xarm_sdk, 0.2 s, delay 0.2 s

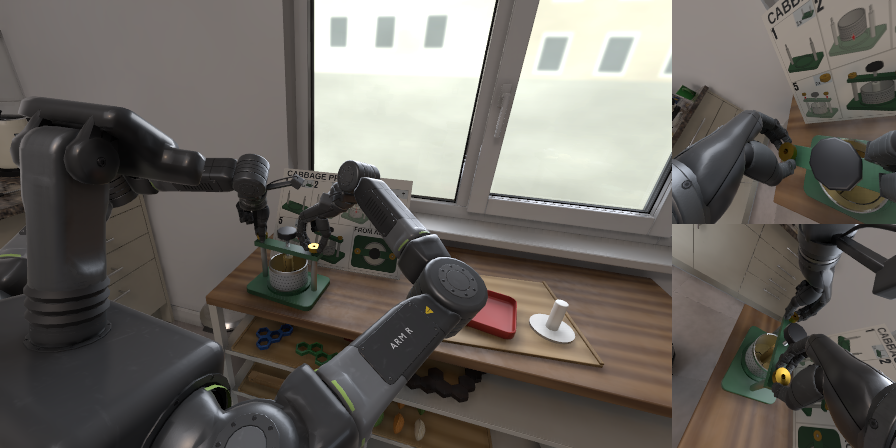R 583 -47 155, 0 1 -100, 16 99 1, 19, tips 16 30 124, 24 63 125, 5 65 125, -10 43 56, -22 42 51. L 584 110 154, 1 0 -100, -77 -63 0, 21, tips 15 -29 124, 24 -66 125, 6 -64 124, -10 -43 56, -22 -42 51. Base. Camera -25 -341 539, 84 33 -43, 38 -93 3
right.set_servo_cartesian([583.0, -46.7, 155.3, 179.7, 0.1, 171.0])
right.set_gripper_position(172)
right.move_thumb(15.7, 29.6, 123.5)
right.move_index(24.0, 63.2, 124.7)
right.move_middle(5.2, 64.9, 124.7)
right.move_ring(-10.1, 43.1, 56.0)
right.move_little(-22.0, 42.1, 50.8)
left.set_servo_cartesian([584.4, 110.4, 154.3, -179.8, -0.3, -50.7])
left.set_gripper_position(185)
left.move_thumb(14.8, -29.0, 123.7)
left.move_index(23.6, -65.6, 124.7)
left.move_middle(5.6, -64.2, 124.3)
left.move_ring(-9.8, -42.7, 55.8)
left.move_little(-21.8, -41.6, 50.9)
base.move(0.0, 0.0, 0.0)

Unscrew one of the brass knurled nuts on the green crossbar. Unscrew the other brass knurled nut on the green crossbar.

right.set_servo_cartesian([584.4, -46.3, 156.1, 180.1, -0.1, 166.5])
right.set_gripper_position(39)
right.move_thumb(16.2, 47.2, 118.0)
right.move_index(22.5, 54.7, 122.2)
right.move_middle(5.2, 55.9, 121.7)
right.move_ring(-10.2, 43.2, 55.9)
right.move_little(-21.7, 42.3, 50.8)
left.set_servo_cartesian([585.5, 109.4, 155.2, -180.1, 0.1, -55.7])
left.set_gripper_position(53)
left.move_thumb(16.5, -40.0, 120.2)
left.move_index(23.1, -60.2, 123.2)
left.move_middle(5.6, -60.2, 122.8)
left.move_ring(-10.1, -42.6, 55.7)
left.move_little(-21.3, -41.1, 51.4)
base.move(0.2, 0.1, 0.0)
